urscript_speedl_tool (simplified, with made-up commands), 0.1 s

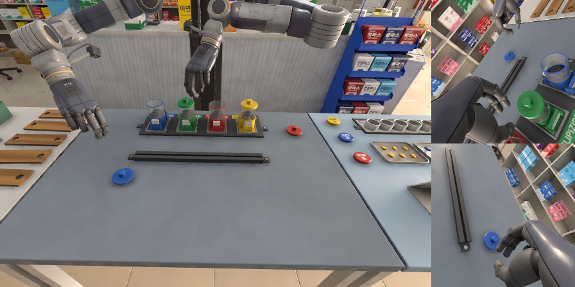R -314 327 440, 0 100 1, 72 0 -69, 12, tips 16 37 121, 23 64 124, 6 64 123, -10 40 64, -21 39 58. L -55 292 621, 0 100 0, 49 0 87, 25, tips 15 -27 124, 24 -68 125, 6 -66 125, -10 -41 60, -22 -41 54. Base. Camera 445, 1 64 77, 100 -2 0

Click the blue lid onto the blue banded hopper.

right: speedl(in_tool([-0.026, 0.190, 0.103, -0.03, 0.03, -0.55]), a=5)
right: rq_move(163)
right: set_thumb([0.000, 0.000, 0.000])
right: set_index([0.000, 0.000, 0.000])
right: set_middle([0.000, 0.000, 0.000])
right: set_ring([0.000, 0.000, 0.000])
right: set_little([0.000, 0.000, 0.000])
left: speedl(in_tool([-0.218, 0.080, -0.040, 0.00, 0.00, -0.09]), a=5)
left: rq_move(188)
left: set_thumb([0.000, 0.000, 0.000])
left: set_index([0.000, 0.000, 0.000])
left: set_middle([0.000, 0.000, 0.000])
left: set_ring([0.000, 0.000, 0.000])
left: set_little([0.006, 0.009, 0.029])
set_base([0.000, 0.000, 0.00])
